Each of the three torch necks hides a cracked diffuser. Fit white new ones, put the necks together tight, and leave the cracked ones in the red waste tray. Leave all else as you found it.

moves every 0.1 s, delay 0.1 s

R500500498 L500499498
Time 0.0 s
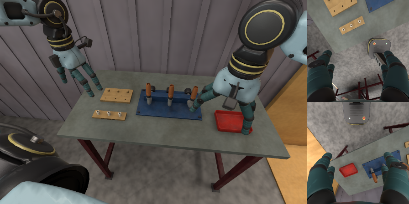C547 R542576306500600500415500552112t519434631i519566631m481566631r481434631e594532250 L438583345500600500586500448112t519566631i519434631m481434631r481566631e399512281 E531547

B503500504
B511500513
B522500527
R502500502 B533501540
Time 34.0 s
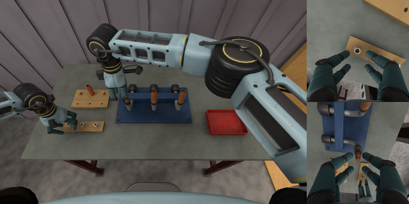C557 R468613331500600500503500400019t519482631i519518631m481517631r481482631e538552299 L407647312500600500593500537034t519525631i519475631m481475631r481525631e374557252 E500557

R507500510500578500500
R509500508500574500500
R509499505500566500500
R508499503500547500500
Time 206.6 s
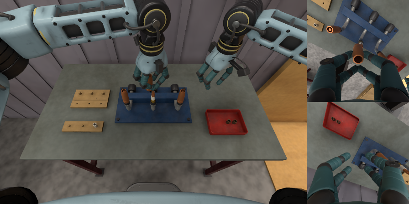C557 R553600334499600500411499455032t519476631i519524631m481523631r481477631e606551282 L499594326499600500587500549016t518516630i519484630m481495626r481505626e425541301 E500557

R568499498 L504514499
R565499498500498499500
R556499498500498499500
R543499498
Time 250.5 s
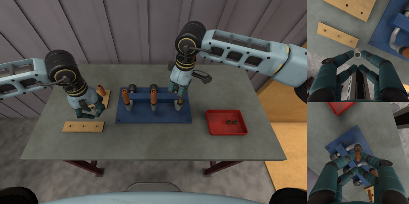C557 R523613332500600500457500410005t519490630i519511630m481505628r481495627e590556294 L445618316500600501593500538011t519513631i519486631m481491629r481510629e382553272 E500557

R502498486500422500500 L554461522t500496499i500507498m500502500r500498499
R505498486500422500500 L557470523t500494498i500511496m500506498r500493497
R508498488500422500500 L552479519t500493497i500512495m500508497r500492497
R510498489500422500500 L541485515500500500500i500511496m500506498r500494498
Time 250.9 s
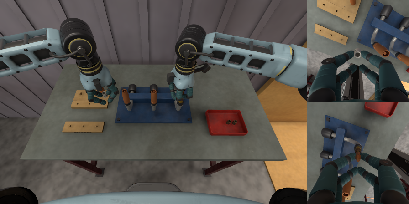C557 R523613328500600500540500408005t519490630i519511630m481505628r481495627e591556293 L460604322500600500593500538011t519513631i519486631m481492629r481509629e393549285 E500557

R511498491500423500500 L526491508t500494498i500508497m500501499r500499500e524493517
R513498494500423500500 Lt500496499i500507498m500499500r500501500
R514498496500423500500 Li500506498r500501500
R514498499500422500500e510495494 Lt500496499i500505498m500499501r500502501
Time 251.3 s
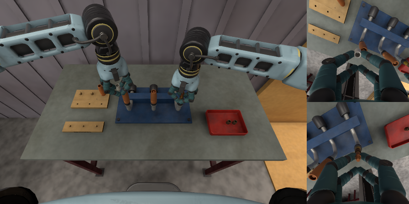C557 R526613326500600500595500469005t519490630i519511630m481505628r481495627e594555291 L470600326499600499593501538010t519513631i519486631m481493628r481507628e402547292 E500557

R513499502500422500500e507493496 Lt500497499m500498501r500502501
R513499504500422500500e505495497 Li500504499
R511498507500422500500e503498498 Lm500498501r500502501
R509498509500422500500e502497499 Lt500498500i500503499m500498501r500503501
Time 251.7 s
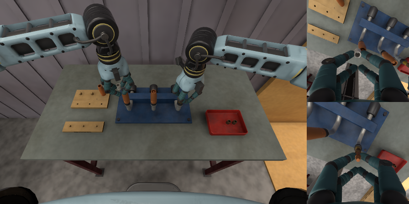C557 R529613326500600500586500551005t519490630i519511630m481505628r481495627e597554290 L471600327500600500593501538011t519513631i519486631m481491629r481509629e402546292 E500557

R507498510501422500500 Lm500498501
R505498511501423501500 Lt500499500i500503499m500498501
R502498511500427501500 Li500502499
R500498510500435500500 Lm500498500r500502500
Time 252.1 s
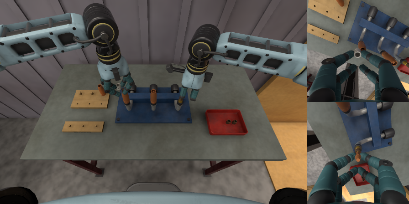C557 R532613329500600500518500598005t519490630i519511630m481505628r481495627e597553290 L471600327500600500593500538012t519513631i519485631m481490630r481512630e402546292 E500557

R499498507500454500500
hold
R500496501
R501494499 Lt500497499i500504499m500501500r500498500
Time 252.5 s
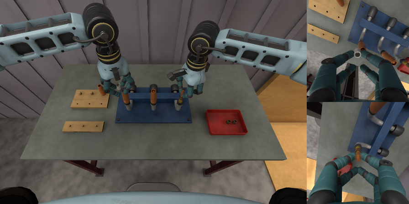C557 R532612332500600500461500592005t519490630i519511630m481505628r481495627e596553291 L471600327500600500593500538012t519513631i519485631m481488630r481513630e402546292 E500557

R501494499 Lt500496498i500506498m500503499r500496499
Lm500504499
Lm500503499
Lt500497499i500505499m500501500r500499500
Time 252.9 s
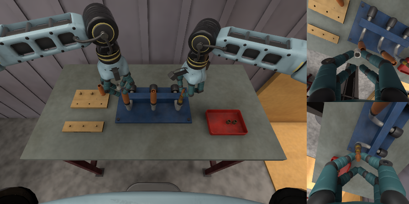C557 R532611332500600500459500591005t519490630i519511630m481505628r481495627e596552290 L470600327500600500593500538011t519513631i519485631m481490630r481511630e402546292 E500557

Li500506498m500501500
hold
Li500505498
Lt500498499i500504499m500499500r500501500
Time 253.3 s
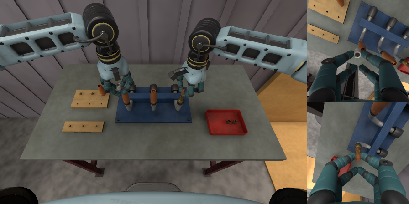C557 R532611332500600500459500591005t519490630i519511630m481505628r481495627e596552290 L470600327500600500593500538011t519513631i519485631m481491630r481510629e402546292 E500557

Li500503499m500498500r500502500
Lt500498500m500497501r500502501
Li500504499m500499501
Lt500495498i500509497m500504498r500496498
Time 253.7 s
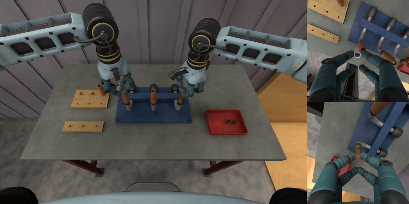C557 R532611332500600500459500591005t519490630i519511630m481505628r481495627e596552290 L470600327500600500593500538012t519513631i519485631m481490630r481511630e402546292 E500557

Lt500495498i500507498m500504499r500496499
Li500506498m500502499r500498499
Lt500497500i500504499m500499501r500501501
Lt500498500m500497501r500502501
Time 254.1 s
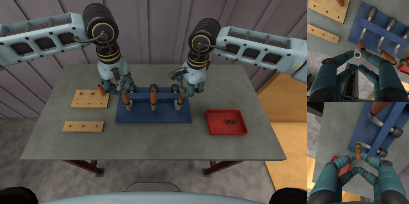C557 R532611332500600500459500591005t519490630i519511630m481505628r481495627e596552290 L470600327500600500593500538011t519513631i519486631m481493629r481509629e402546292 E500557

Rt500523488m500508502r500491502 Li500503499m500497501r500503501
Rm500514503r500486503 Lm500497501
Rr500486503 Lr500502501
Rm500514503r500486503 Lt500498499i501502499
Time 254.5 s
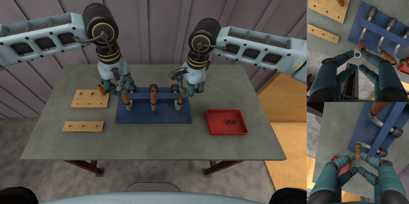C557 R532611332500600500459500591005t519490630i519511630m481509629r481491629e596552290 L470600327500600500593500538011t519513632i519485631m481490630r481511630e402546292 E500557

Rm500510501r500491501
Lm500499500r500501500
hold
hold
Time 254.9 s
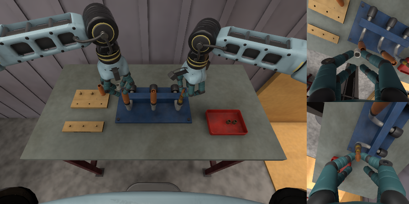C557 R532611332500600500459500591005t519490630i519511630m481522631r481478631e596552290 L470600327500600500593500538012t519513631i519485631m481489630r481512631e402546292 E500557

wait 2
R495496497
R490494494500501500500
R481495490500502500500
R475500488501503500500
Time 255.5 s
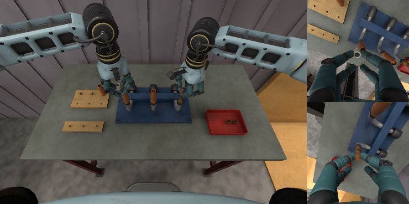C557 R530610331500600500460501592005t519490630i519511630m481524631r481476631e595552291 L470600327500600500593501538012t519513631i519485631m481488630r481513630e402546292 E500557

R477509489
R484517492500502500500
R491521495
R497520497
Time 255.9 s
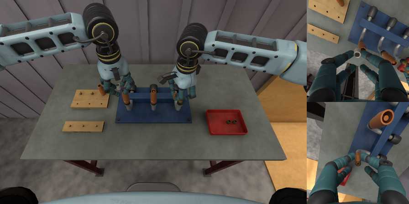C557 R524613329500600500462500593005t519490630i519511630m481524631r481476631e592553293 L471600327500600500593500538012t519513631i519485631m481488630r481513630e402546292 E500557

R499514498
hold
hold
hold
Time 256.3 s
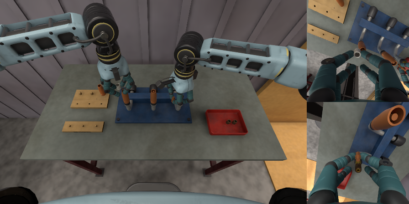C557 R523617328500600499462501593005t519490630i519511630m481524631r481476631e590555293 L470600327500600500593500538012t519513631i519485631m481488630r481513630e402546292 E500557

hold
Rm500490501r500510501
Rm500489500r500511500
Rm500488499r500511499
Rm500487497r500513497
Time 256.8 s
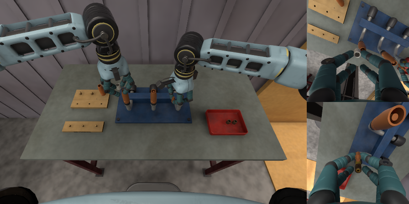C557 R523617328500600500462501593005t519490630i519511630m481516631r481484631e591555293 L470600327500600500593500538012t519513631i519485631m481488630r481513630e402546292 E500557

Rm500488497r500511498
Rm500487497r500513497
Rr500514496
hold
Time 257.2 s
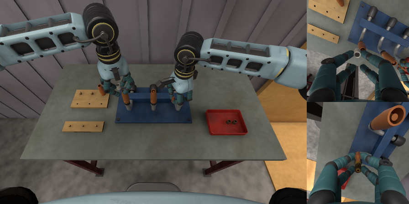C557 R523617328500600500462500593005t519490630i519511630m481513632r481487632e591555293 L471600327500600500593500538012t519513631i519485631m481488630r481513630e402546292 E500557

hold
R500492499
R500482499
R500469499
R502459499500501500500
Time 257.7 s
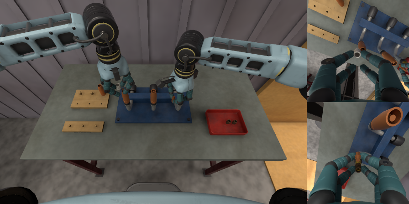C557 R523616329500600500462500593005t519490630i519511630m481514633r481488632e591555293 L470600327500600500593500538012t519513631i519485631m481488630r481513630e402546292 E500557

R513454499500505500500
R527456500500510500500
R544469501500516500500
R556486501500520501500e536493474
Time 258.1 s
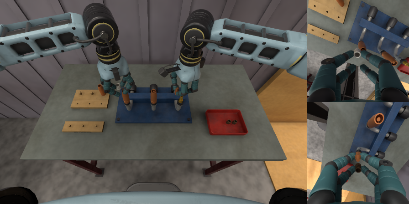C557 R526602329500600500466500594005t519490630i519511630m481514633r481488632e594549292 L471600327500600500593500538012t519513631i519485631m481488630r481513630e402546292 E500557

R562505499499521502500
R562521495499520504500
R558534491499517505500
R553542488499515507500
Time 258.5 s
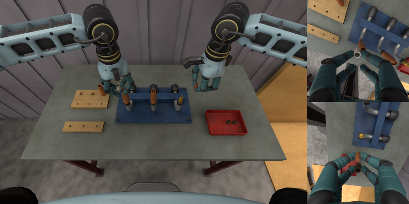C557 R543602329498600500487500599005t519490630i519511630m481514633r481488632e606549282 L470600327500600500593500538012t519513631i519485631m481488630r481513630e402546292 E500557

R550547487499513508500
R548549486500512508500
R547550486500511508500
R546550486501511508500 L499500499
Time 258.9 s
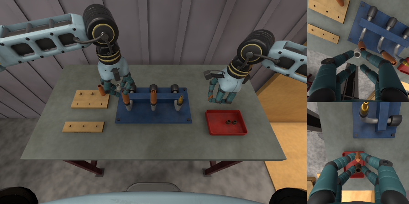C557 R560616325489599500502500600005t519490630i519511630m481514633r481488632e617554268 L470600327500600500593500538012t519513631i519485631m481488630r481513630e402546292 E500557

R541551487501510507500
R534550489501508506500
R522545492501505503500
R512537495
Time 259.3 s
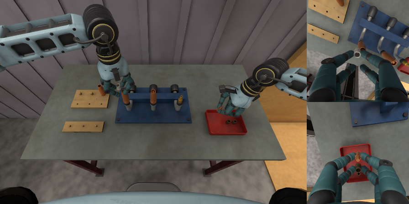C557 R573632322481598502513501599005t519490630i519511630m481514633r481488632e621557257 L470601327500600500593500538012t519513631i519485631m481488630r481513630e402547293 E500557

R504524498
hold
hold
hold
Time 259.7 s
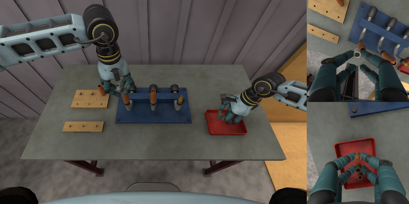C557 R576642321480598503516500599005t519490630i519511630m481514633r481488632e621560256 L470601327500600500593501538012t519513631i519485631m481488630r481513630e402547292 E500557

hold
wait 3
R498499499
hold
hold
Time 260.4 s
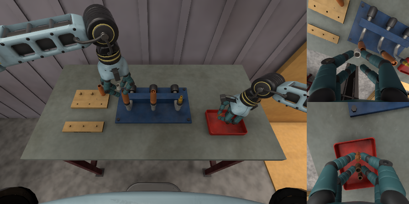C557 R576642321480598503516500599005t519490630i519511630m481514633r481488632e621560257 L470601327500600500593501538012t519513631i519485631m481488630r481513630e402547292 E500557

hold
R499506499
R499513499
R499520499
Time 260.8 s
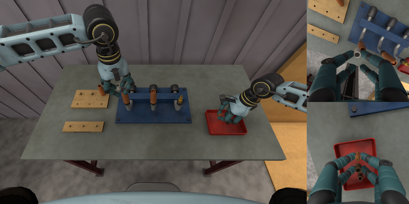C557 R575643321480598503516500599005t519490630i519511630m481514633r481488632e621560257 L470601327500600500593501538012t519513631i519485631m481488630r481513630e402547293 E500557

R499523499
R500521499
R500517499
R500510499
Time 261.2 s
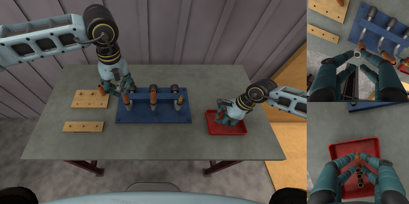C557 R575650321480598503516500599005t519490630i519511630m481514633r481488632e620562259 L470601327500600500593501538012t519513631i519485631m481488630r481513630e402547292 E500557

hold
hold
R499500499
hold
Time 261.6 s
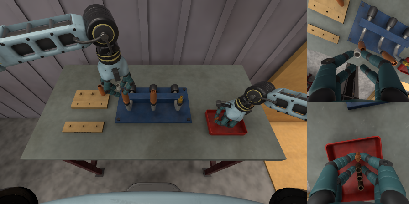C557 R576652321480598503516500599005t519490630i519511630m481514633r481488632e620563259 L470601327500600500593501538012t519513631i519485631m481488630r481513630e402547293 E500557

hold
hold
Rm500506500r500494500
Rm500510499r500490499
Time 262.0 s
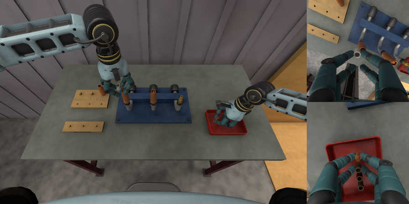C557 R576652321480598503516500599005t519490630i519511630m481514633r481488632e620563259 L470601327500600500593501538012t519513631i519485631m481488630r481513630e402547293 E500557

Rr500492498
Rm500510500r500490500
Rm500502501r500496501
Rm500499501r500499501
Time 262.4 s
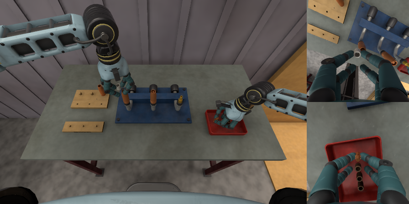C557 R575652321480598503516500599005t519490630i519511630m481524632r481478631e620563259 L470601327500600500593501538012t519513631i519485631m481488630r481513630e402547292 E500557

hold
hold
hold
R499490499
R499479499
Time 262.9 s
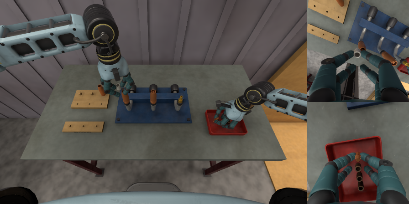C557 R575652321480598503516500599005t519490630i519511630m481522633r481478632e620563259 L470601327500600500593501538012t519513631i519485631m481488630r481513630e402547292 E500557

R499462499
R500448499500500499500
R499437499499500497500e506480492
R498432498499500495500
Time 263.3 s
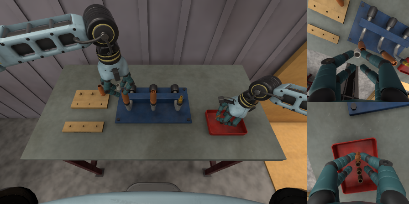C557 R575643321480598504516499599005t519490630i519511630m481522633r481478632e621560257 L470601327500600500593501538012t519513631i519485631m481488630r481513630e402547292 E500557

R498429499498500492500
R498428499498500490500
R498428499497500489500
R498431499497500488500
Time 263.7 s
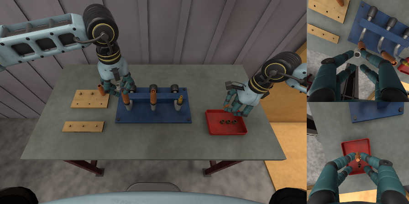C557 R575621321487599503516499599005t519490630i519511630m481522633r481478632e623554255 L470600327500600500593501538012t519513631i519485631m481488630r481513630e402546293 E500557

R498441499498500490500
R498454499498500492500
R499471499
R499485499499500497500
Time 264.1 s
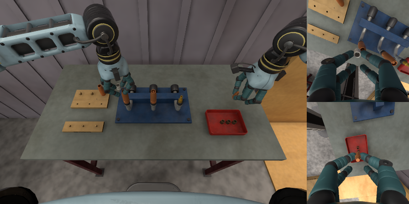C557 R575602321498600501516499599005t519490630i519511630m481522633r481478632e622550258 L470600327500600500593501538012t519513631i519485631m481488630r481513630e402546293 E500557

hold
hold
hold
L508499499500499500500
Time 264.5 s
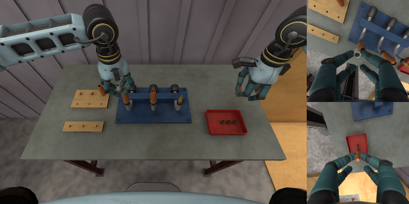C557 R575598321500600500516500599005t519490630i519511630m481522633r481478632e621550260 L470600327500600500593501538012t519513631i519485631m481488630r481513630e402546292 E500557

L519499499
L537499499500497500500
L551500499500496500500
L562500499500495500500
